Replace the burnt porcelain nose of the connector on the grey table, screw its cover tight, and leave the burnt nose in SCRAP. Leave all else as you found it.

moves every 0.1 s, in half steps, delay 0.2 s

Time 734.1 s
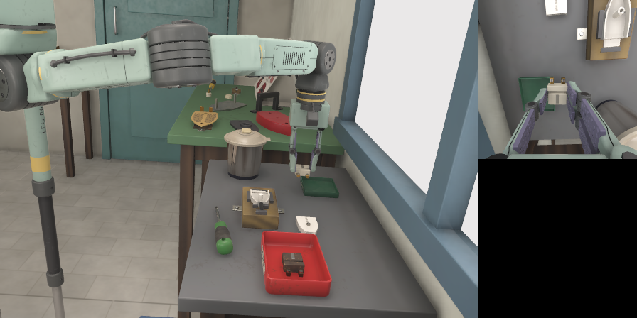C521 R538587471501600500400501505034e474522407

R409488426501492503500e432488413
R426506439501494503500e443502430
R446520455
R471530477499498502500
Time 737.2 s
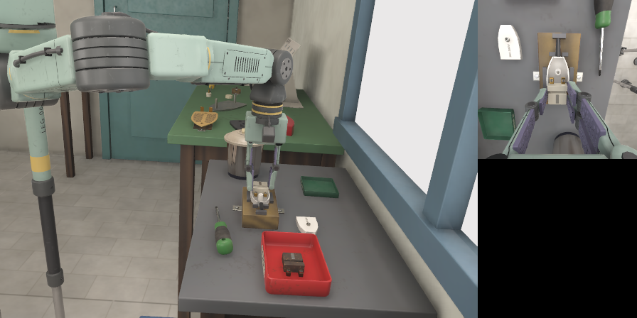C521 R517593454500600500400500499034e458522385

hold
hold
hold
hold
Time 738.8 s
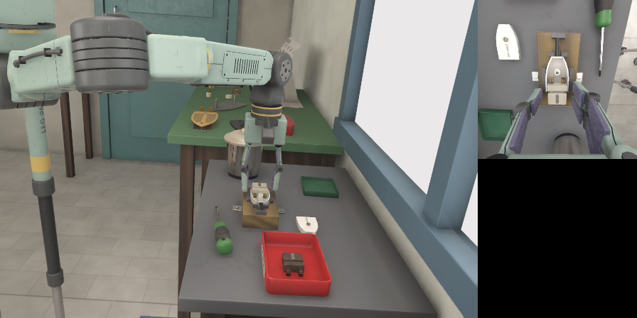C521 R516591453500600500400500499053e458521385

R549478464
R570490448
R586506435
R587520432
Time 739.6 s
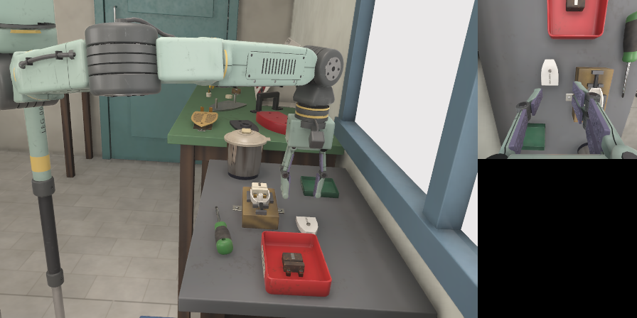C521 R539591437499600501400499499053e463526389

R503520499
hold
R499500502500502500500
hold
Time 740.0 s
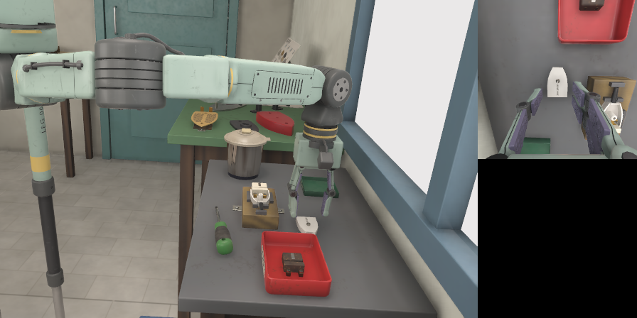C521 R541597435500600500400500499053e463529389

hold
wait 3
R500506500
R501512498
R500520500
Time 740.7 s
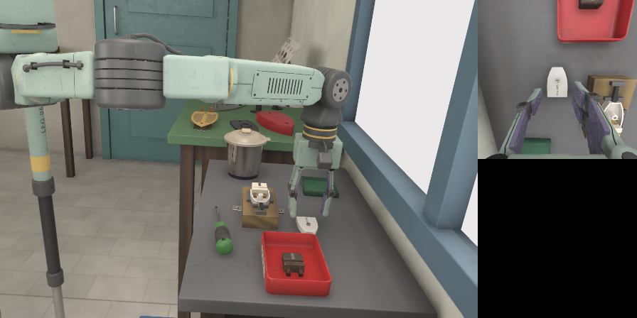C521 R541597435500600500400500500053e464529389

R500524500
R500522500
R500518500
R500510500
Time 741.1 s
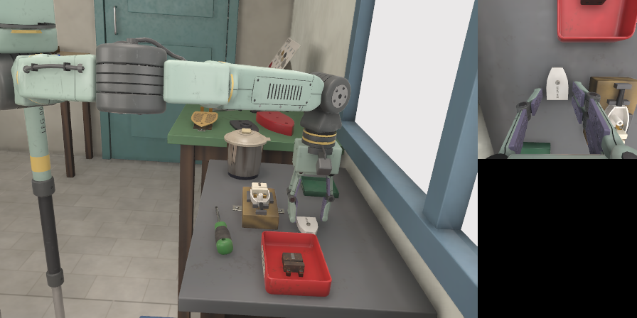C521 R541601435500600500400500500053e464531389

hold
hold
hold
R500498500500500500484
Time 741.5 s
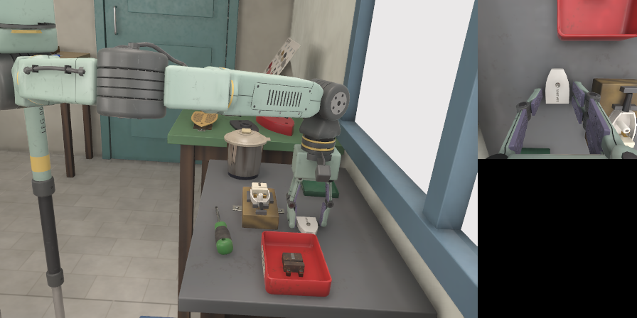C521 R541603435500600500400500500053e464532389

hold
R500500500
hold
hold
hold
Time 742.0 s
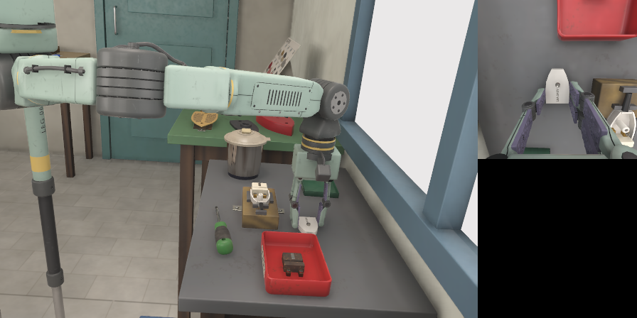C521 R541603435500600500400500500041e464532389

R500500500500500500495
hold
hold
hold
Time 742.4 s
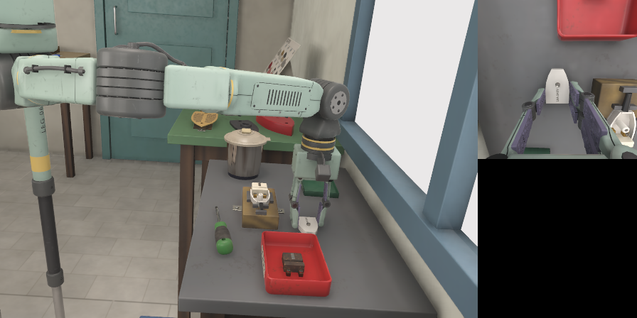C521 R541603435500600500400500500041e464532389

hold
R500490500
R498474499
R494448504
R485432508e490468497
R465430521e484466492
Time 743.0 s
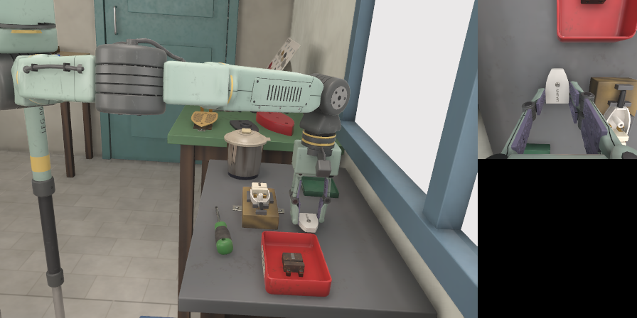C521 R541599435500600500400500500041e464530389

R443442530e475468483
R421462543
R411480550
R419500547
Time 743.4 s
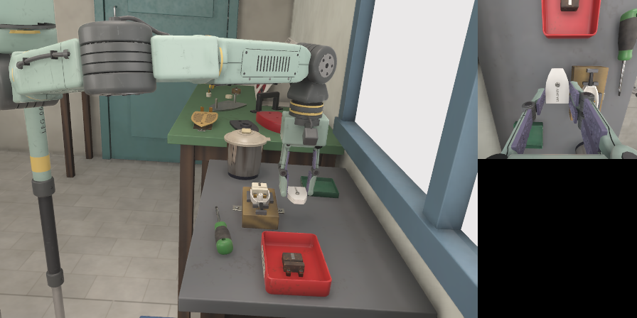C521 R532586440501600500400501500041e460524387

R438512534
R466524519501502503500
R484526510
R496516503
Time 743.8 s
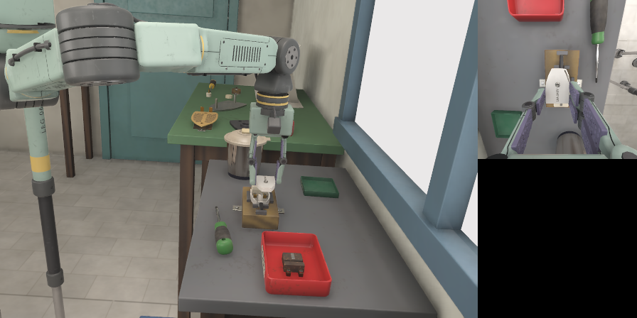C521 R517586448500600500400500500041e455520383

hold
R500500500
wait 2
R500502500
R502504501
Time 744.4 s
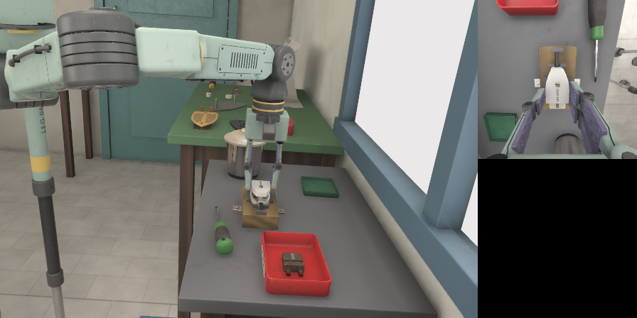C521 R516589449500600500400500501041e455521383

R502506501
R501508498
R501508498
R500508500
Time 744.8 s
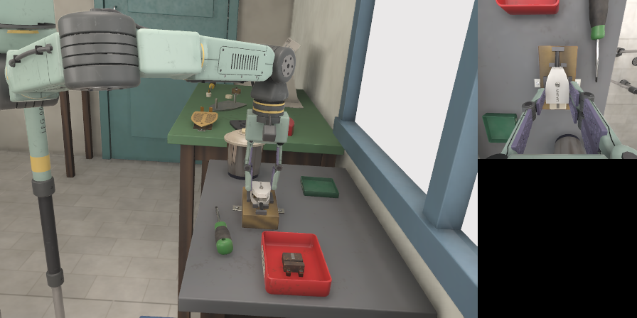C521 R517590449500600500400500501041e455521383

R500506500
hold
hold
R499500502
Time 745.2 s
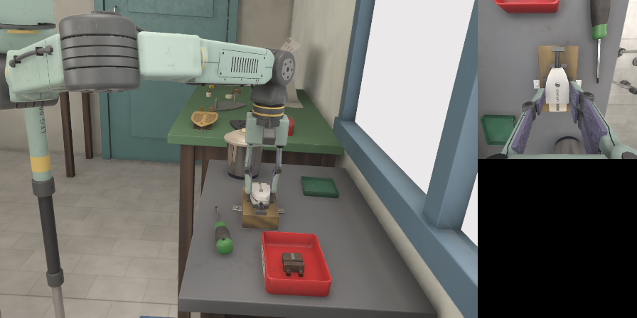C521 R517592448500600500400500501041e455522383

R499502502
hold
R500504500
R500504500
hold
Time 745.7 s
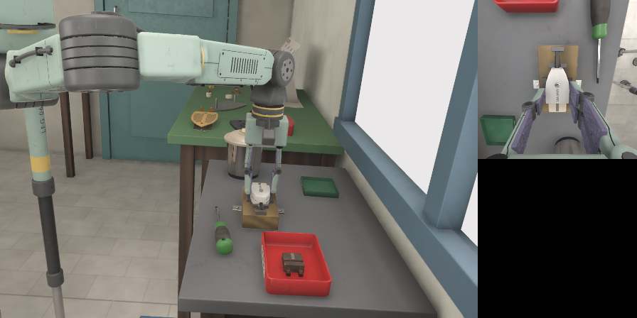C521 R517592449500600500400500501041e455522383

hold
R500502500500500500513
hold
hold
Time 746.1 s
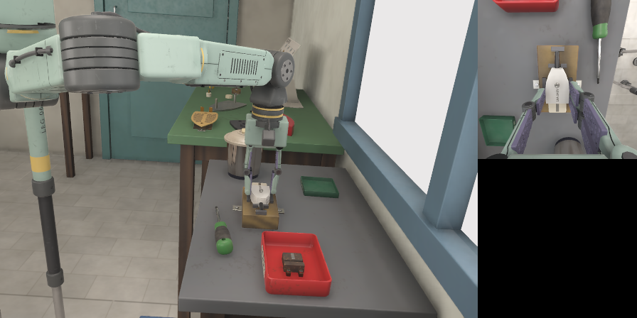C521 R517592449500600500400500501041e455522383

hold
hold
hold
hold
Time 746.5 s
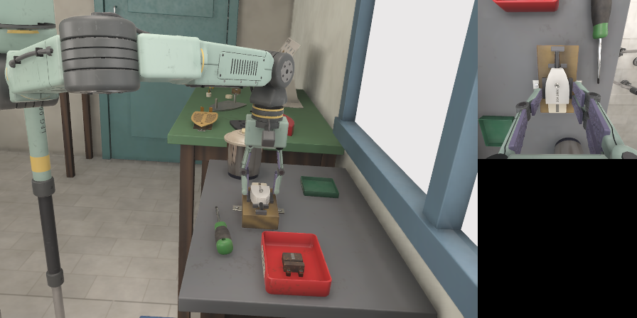C521 R517593449500600500400500501054e455522383

hold
R500486500
R499472497
R493466483500498500500
R482470464500496500500
R467478432500492500500
R453488405500490500500e418504440
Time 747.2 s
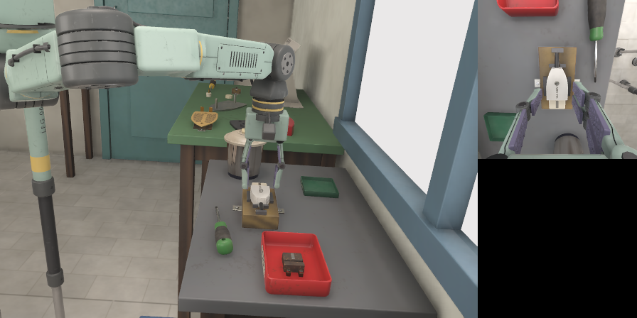C521 R516588447500600500400500500054e452520381

R446500388500488500500
R444508388500486500500
R450520402499488502500
R459530421499492502500
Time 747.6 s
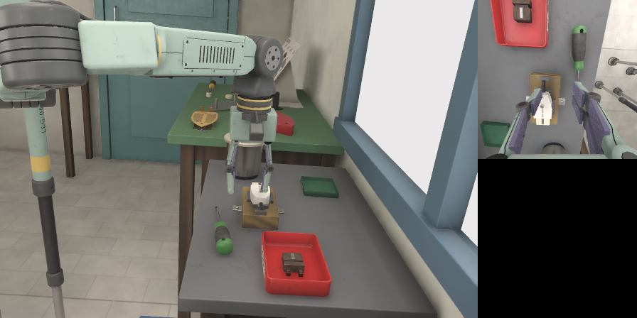C521 R506586427501600500400501493054e433521368

R476536454499494502500
R490534479
R497520496
hold
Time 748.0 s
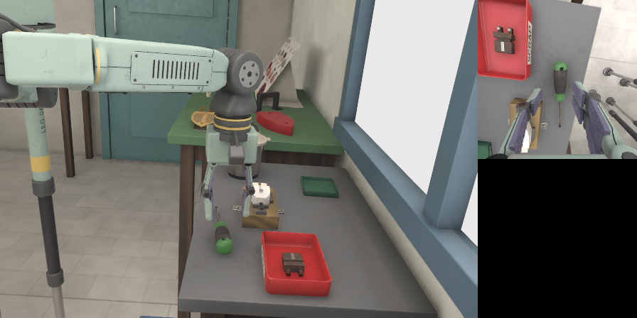C521 R499591414500600500401500487054e424524364

R500500500
hold
hold
hold
hold
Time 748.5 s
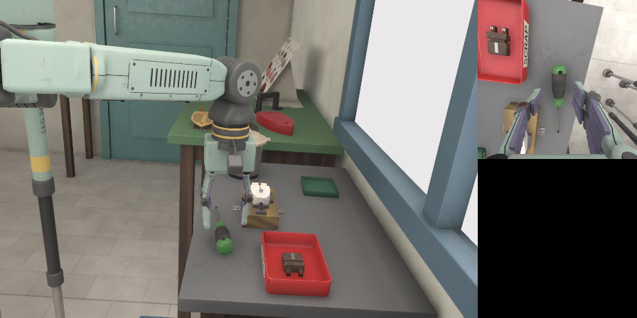C521 R499593414500600500401500486054e424525364

hold
R499506497
R498512495
R497520492
R497526492
R498532495
